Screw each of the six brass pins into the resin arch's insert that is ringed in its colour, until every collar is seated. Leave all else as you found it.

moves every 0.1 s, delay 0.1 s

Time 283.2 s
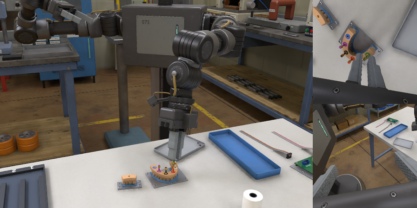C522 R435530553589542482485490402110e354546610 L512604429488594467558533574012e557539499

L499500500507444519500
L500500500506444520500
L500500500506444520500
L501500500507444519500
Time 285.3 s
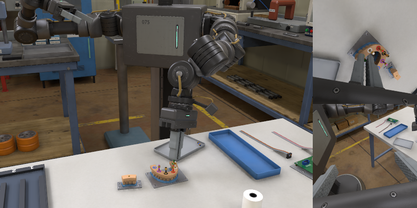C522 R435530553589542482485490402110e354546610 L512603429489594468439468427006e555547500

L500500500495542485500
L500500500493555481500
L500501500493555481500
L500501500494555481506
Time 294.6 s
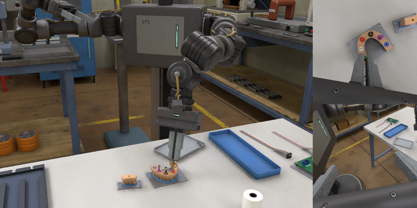C522 R435530553589542481484490402110e354546610 L512604429488594468413506549005e555543499

L501500500492558479500
L501500500493558480500
L501500500493558480500
L501500499493558479500
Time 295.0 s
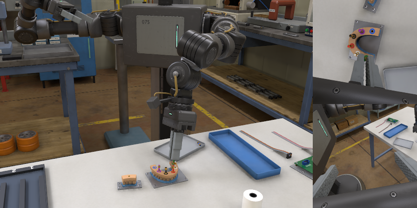C522 R435530553589542482485490402110e354546610 L512604429488594468487531594006e556541499

L501500499492558479500
L501500499493557480500
L501500499493558480500
L501500500493558480500
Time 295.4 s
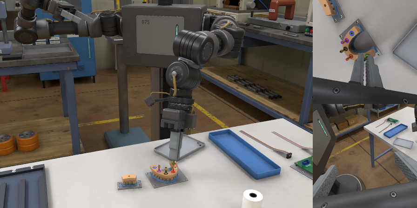C522 R435530553589542482485490402110e354546610 L512604429489594468564532570006e555538499

L500500500492558480500
L500500500493558480500
L501500500493559480500
L500501500493558480500
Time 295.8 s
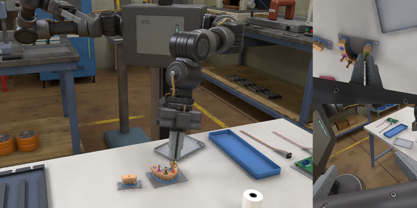C522 R435530553589542482485490402110e354546610 L512604429489594468599512501005e556535500

L501501500493558480500
L501501500493558479500
L501500500493559479500e500484502
L501500500493559479500
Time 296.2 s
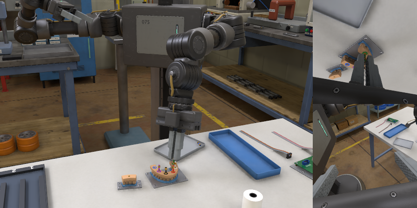C522 R435530553589542482484490402110e354546610 L512604429489594467571485431005e557530500

L501500500493558480500
L501500499493558480500
L500500499493559480500
L500500499493559479500
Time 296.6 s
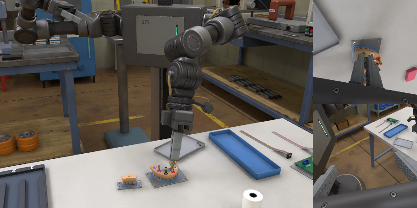C522 R435530553589542482484490402110e354546610 L512604429488594468496467406006e556525501

L500500499492559479500
L500501500492558480500
L500501500493554482510
L500501500496538487506
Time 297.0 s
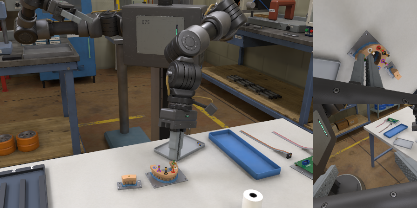C522 R435530553589542482485490402110e354546610 L512604429489594467424471442006e554520502

L500500500498518494500
hold
L500499500
L500500500500500500500
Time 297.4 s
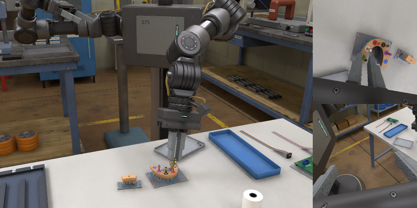C522 R435530553589542482485490402110e354546610 L512604429489594467410476464012e554519502

hold
hold
hold
hold
L500500500503478507500
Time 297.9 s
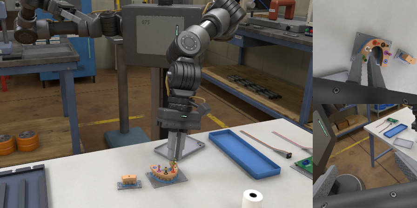C522 R435530553589542482484490402110e354546610 L512604429489594468410477464012e554519502

L500500500505456515500
L500500500507443520500
L501500500507442520500
L501499500507441520500
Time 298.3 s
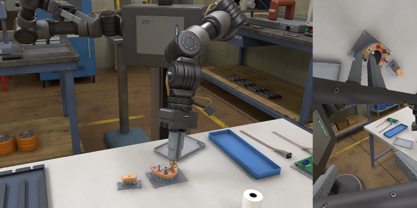C522 R435530553589542482484490402110e354546610 L512604429489594468448467421012e555523501

L500500500507441520500
L500500500507441520500
L500501500507441520500
L500500500506441520500
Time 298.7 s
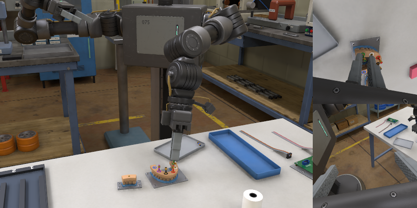C522 R435530553589542482484490402110e354546610 L512604429489594468528472408012e556528500

L500500501506442520500
L500500501507442520500
L500500500507442521500
L500500500507441521500
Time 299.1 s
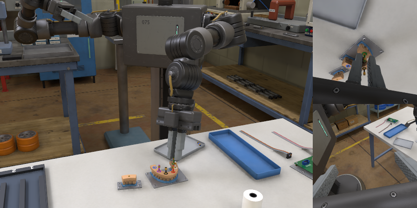C522 R435530553589542482485490402110e354546610 L512604429489594467584492447012e557532500

L501500500507442520500
L500500500507442520500
L500500500507442520500
L500500500507442520500
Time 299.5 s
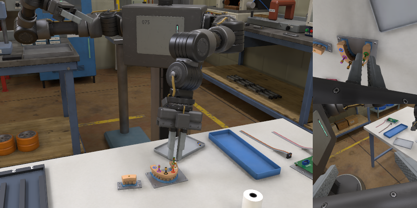C522 R435530553589542482485490402110e354546610 L512604429488594468592522532012e556537499

L500500500507441520500
L500500501507441520500
L500500500507442520500
L500500500507442520500
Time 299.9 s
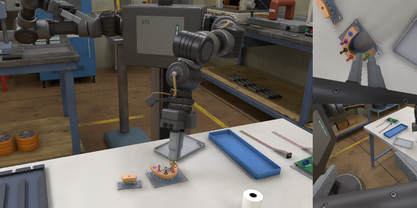C522 R435530553589542482484490402110e354546610 L512604429489594467534534587012e556540499

L500500500507442520500
L500500500507442520500
L500500500507441521500
L500500500507441521500
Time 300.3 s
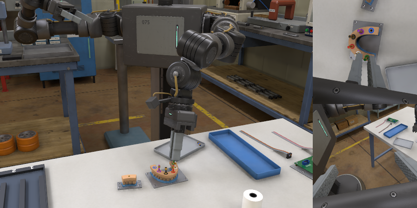C522 R435530553589542482484490402110e354546610 L512604429489594468454524586012e555542499

L500499500507441520500
L500500501507442520500
L500500501507441520500
L501500500507442520500
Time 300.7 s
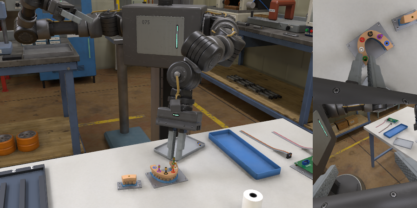C522 R435530553589542482484490402110e354546610 L512604429489594468404498527012e555545499

L500500500506445519497
L500500500504464513500
L500500500
L501500500500498501497
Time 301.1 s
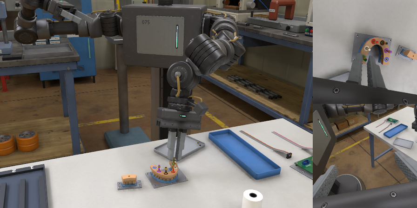C522 R435530553589542482484490402110e354546610 L512604429489594468407478469007e555547500

hold
L500500500
hold
hold
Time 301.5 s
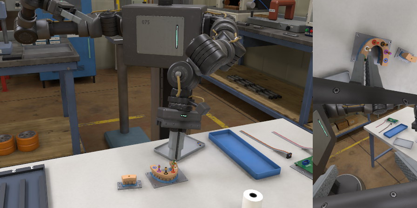C522 R435530553589542482484490402110e354546610 L512604429489594467408478467005e555547500

L500500500500500500506
hold
hold
L500500500497522493500
L500500500495544485500
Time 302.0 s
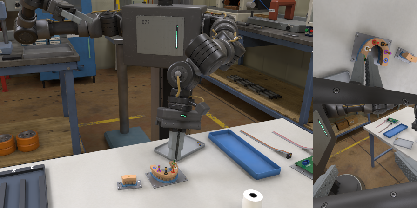C522 R435530553589542482485490402110e354546610 L512604429489594467408478469005e555547500

L500500500493557480500
L500500500493558480500
L501500500493558480500
L501500500494558479500
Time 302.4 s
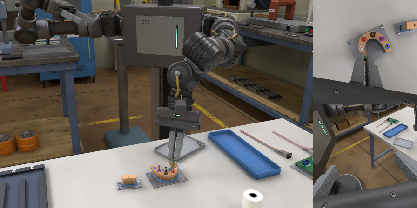C522 R435530553589542482485490402110e354546610 L512604429488594467413506549005e556545499

L501500500493558479500
L501500500493558479500
L501500500493558480500
L501500499493558480500
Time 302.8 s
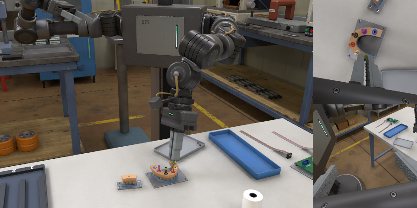C522 R435530553589542482484490402110e354546610 L512604429488594468467527591006e555542499

L501500499492558479500e502491499
L501500499492558479500
L501500499492559480500
L501501500493559480500
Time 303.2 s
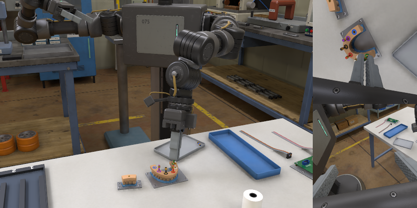C522 R435530553589542482485490402110e354546610 L512604429489594468556533576006e556538499

L501501500493558480500
L500501500493558480500
L500501500493558480500
L500501500493558480500
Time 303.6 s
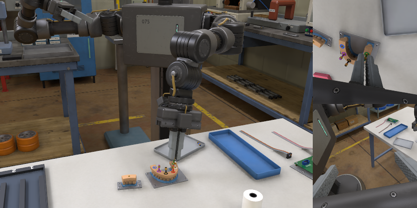C522 R435530553589542482485490402110e354546610 L512604429489594467598515510005e556535499

L501501500493558480500
L501501500493558480500
L501501500493558479500
L501500500493558479500
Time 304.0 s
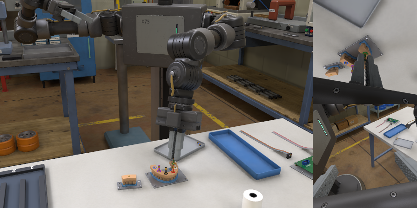C522 R435530553589542482484490402110e354546610 L512604429488594468577488438005e557532500

L501500499493558479500
L501500499493558480500
L501500499493558480500
L500500499493558480500
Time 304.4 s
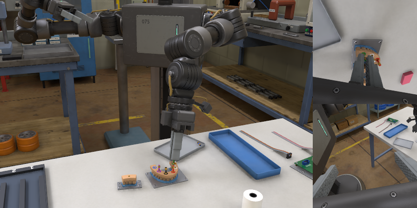C522 R435530553589542482484490402110e354546610 L512604429488594468516470406006e556529500

L500501499492558480500
L500501500492558480500
L500501500493558480500
L500501500494555481510
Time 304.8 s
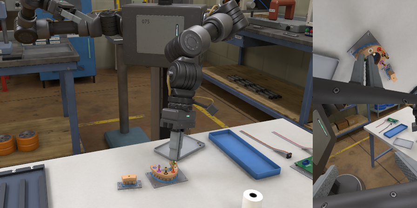C522 R435530553589542482485490402110e354546610 L512604429488594467431469435006e555522501

L500501500496537487506
L500501500498518493500
L500501500499505498500
hold
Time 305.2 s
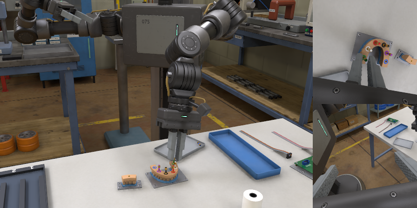C522 R435530553589542482485490402110e354546610 L512604429489594468410477464012e554520502

hold
hold
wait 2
L500500500503478508500
L500500500505457515500
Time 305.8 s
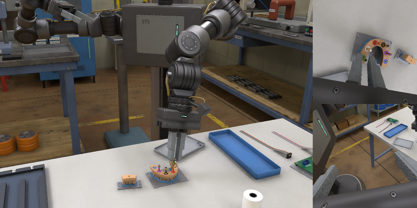C522 R435530553589542482484490402110e354546610 L512604429489594467410476462012e555520502

L500500500507443520500
L501500500507442520500
L501500500507442520500
L500500500507442520500
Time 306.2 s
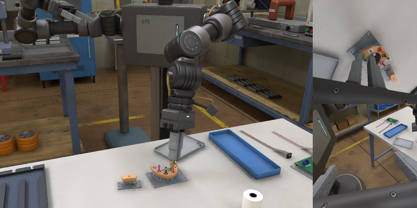C522 R435530553589542482484490402110e354546610 L512604429489594468457466416012e556524501

L500499500507442520500
L500500500507442520500
L500500500507441520500
L500501500507442520500
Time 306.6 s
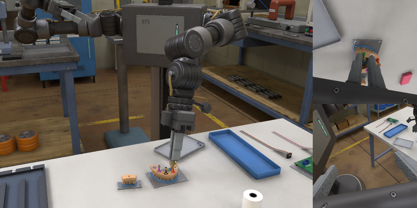C522 R435530553589542482484490402110e354546610 L512604429489594468547477415012e556530500

L500500500506442520500
L501500500507442520500
L500499500507441520500
L500500500507442520500
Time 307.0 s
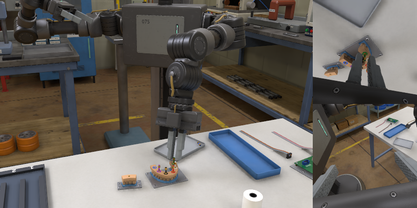C522 R435530553589542482485490402110e354546610 L512604429488594467593499463012e557534499

L499500500507442520500
L501500500507442520500
L500500500507441520500
L500500501507442520500
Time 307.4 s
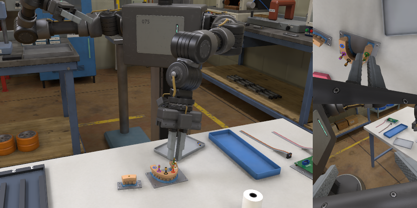C522 R435530553589542482485490402110e354546610 L512604429489594468583527549012e556538499

L500500500507442520500
L501500500507442520500
L500500500507442520500
L500500500507442520500
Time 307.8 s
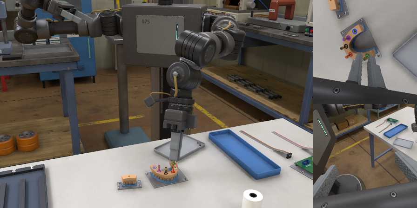C522 R435530553589542482484490402110e354546610 L512604429489594468516534593012e556541499

L500500500507441520500
L500500500507441520500
L499500500507442520500
L500500501507442520500
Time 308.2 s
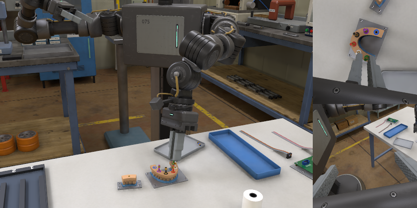C522 R435530553589542482484490402110e354546610 L512604429489594468438519576012e555543500

L500500501507442520500
L500499500506442520500
L500500500506441521500
L500500500507441521500
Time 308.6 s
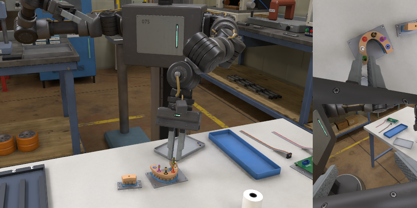C522 R435530553589542482484490402110e354546610 L512604429489594468402495520012e555545500

L501500500507442520500
L500500500507446519497e498502501
L500500500504465512500
hold
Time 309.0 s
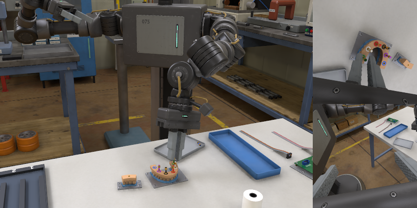C522 R435530553589542482484490402110e354546610 L512604429489594468425471440007e555547500

L501500500500498501497
hold
hold
hold
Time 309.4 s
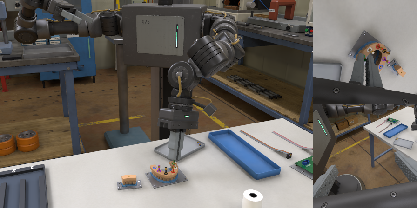C522 R435530553589542482484490402110e354546610 L512604429489594468430469436005e555548500

hold
L500500500497522492506
L500500500494543485500
L500500500493556481500
L500500500493558480500
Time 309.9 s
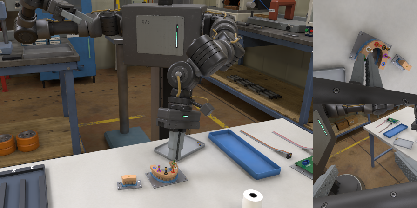C522 R435530553589542482484490402110e354546610 L512604429489594467409477467005e556547500

L500501500493558480500
L501501500493558480500
L501501500494557480506
L501500500493557479500
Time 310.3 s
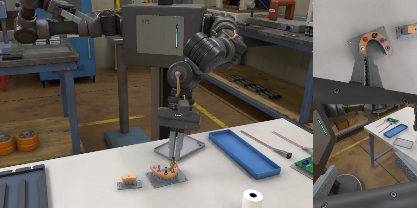C522 R435530553589542482485490402110e354546610 L512604429488594467406500534005e556545499

L501500500493558479500
L501500500493558479500
L501500500493558479500
L501500499492558479500
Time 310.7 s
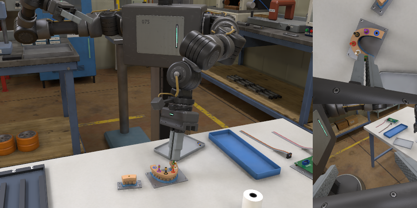C522 R435530553589542482484490402110e354546610 L512604429488594468469527591006e555542499

L501500499492558480500
L501500499493557480500
L501500499493558480500
Re500500501 L501501499493558480500e502489500
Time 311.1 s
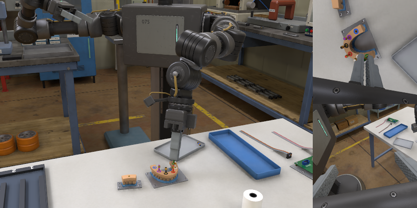C522 R435530553589542482485490402110e354546610 L512604429489594468548534581006e555539499

L501501499493558480500
L501501500493558480500
L501501500493558480500
L501501500493558480500
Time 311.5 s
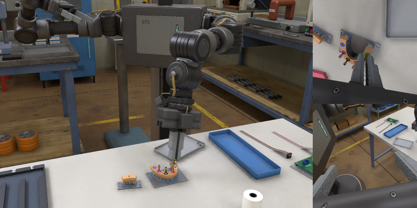C522 R435530553589542481485489402110e354546610 L512604429489594468594521528005e556536500

L501501500493557480500
L501501500493558480500
L501501500493558480500
L501500499493558480500
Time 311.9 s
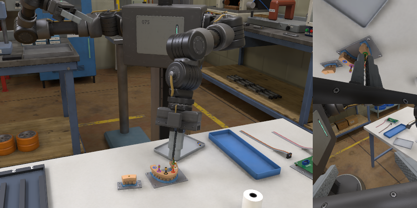C522 R435530553589542482484490402110e354546610 L512604429488594468583491444005e557531500

L501500499493558480500
L500500499493558479500
L500500499492558479500
L500500499492558480500
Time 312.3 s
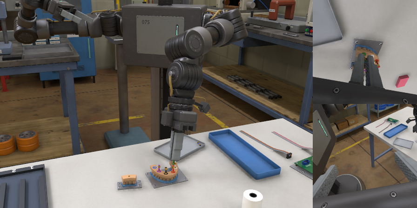C522 R435530553589542482485490402110e354546610 L512604429489594468515470406006e556527500

L500501499493558480500
L500501500493558480500
L499501500493558480500
L499501500494555481510
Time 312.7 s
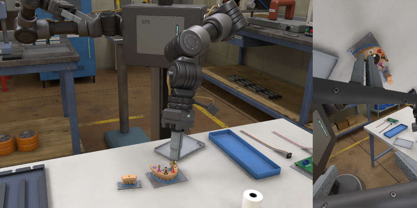C522 R435530553589542482485490402110e354546610 L512604429489594467438468428006e555521502

L500502500496537487506
L500502500498518494500
L500500500
L500499500500501500500
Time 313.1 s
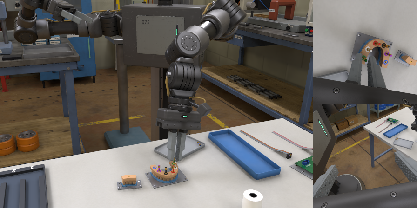C522 R435530553589542482484490402110e354546610 L512604429489594467410477464012e554519502

hold
hold
hold
hold
hold
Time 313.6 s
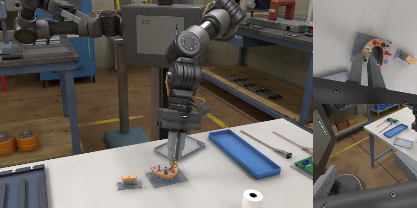C522 R435530553589542482484490402110e354546610 L512604429489594468410477464012e554519502

L500489500
L501479502501500500500
L506478510505498497500
L514485521510496494497
L521493532513494492500
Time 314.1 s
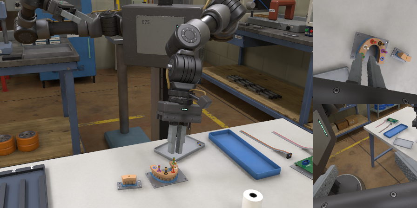C522 R435530553589542482485490402110e354546610 L514598431491595471410480462012e553514504

L526498539514493492500
L530503546514493491497
L532505550514494491500
L531508550515494491500
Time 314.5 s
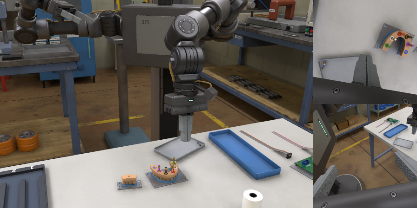C522 R435530553589542482485490402110e354546610 L522597444502599486412495453000e555510505

L528511545515494491500
L522516536514494490500
L516518527513494490500
L508514516509496493500
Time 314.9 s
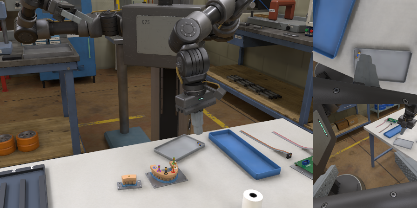C522 R435530553589542482485490402110e354546610 L533602462516599506417517447000e557509505

hold
hold
hold
L501500500
